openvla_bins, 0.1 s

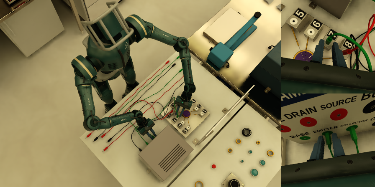R 85 290 1733, 53 74 42, -72 65 -24, 20. L 262 141 1779, -28 84 47, -91 -39 16, 20. Base. Camera 1783, -1 -37 -93

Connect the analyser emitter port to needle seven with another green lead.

117 123 122 128 130 133 47 129 114 126 132 131 127 47 128 128 128
